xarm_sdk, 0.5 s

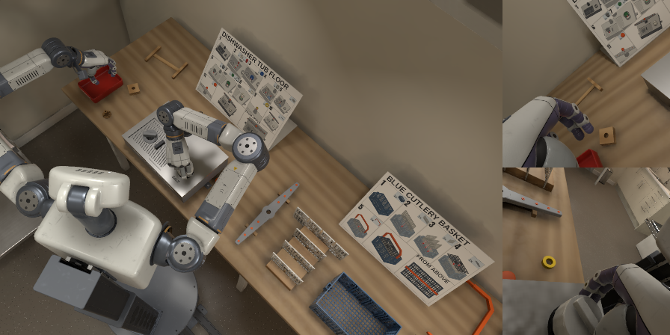R 397 -59 122, 0 0 -100, -85 -53 0, 52, tips 15 14 124, 24 80 126, 6 80 125, -10 43 56, -22 42 51. L 576 330 218, 0 0 -100, -88 47 0, 46, tips 15 -16 124, 24 -78 125, 6 -77 125, -10 -40 66, -21 -39 59. Base. Camera -139 -394 1478, 41 7 -91, 34 -94 8
right.set_servo_cartesian([397.2, -58.7, 122.3, -179.9, -0.2, -58.1])
right.set_gripper_position(458)
right.move_thumb(15.3, 13.6, 124.3)
right.move_index(24.3, 80.3, 125.5)
right.move_middle(6.5, 80.3, 125.0)
right.move_ring(-10.1, 42.6, 55.8)
right.move_little(-22.0, 42.1, 51.0)
left.set_servo_cartesian([576.1, 329.8, 218.0, 180.0, -0.2, -117.8])
left.set_gripper_position(411)
left.move_thumb(15.5, -16.0, 124.2)
left.move_index(23.7, -77.6, 125.1)
left.move_middle(6.0, -77.2, 124.9)
left.move_ring(-9.6, -40.4, 65.6)
left.move_little(-21.5, -39.2, 59.4)
base.move(0.0, 0.0, 0.0)

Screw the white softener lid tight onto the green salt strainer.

right.set_servo_cartesian([395.9, -59.0, 119.7, -179.9, 0.0, -122.9])
right.set_gripper_position(328)
right.move_thumb(16.4, 36.1, 120.7)
right.move_index(22.8, 69.0, 124.3)
right.move_middle(6.1, 69.0, 122.8)
right.move_ring(-10.2, 42.8, 55.4)
right.move_little(-21.7, 42.2, 51.2)
left.set_servo_cartesian([576.6, 329.4, 218.3, 179.9, -0.2, -117.9])
left.set_gripper_position(408)
left.move_thumb(15.4, -16.1, 124.2)
left.move_index(23.7, -77.4, 125.1)
left.move_middle(5.8, -77.8, 125.2)
left.move_ring(-9.6, -40.4, 65.7)
left.move_little(-21.3, -39.3, 59.5)
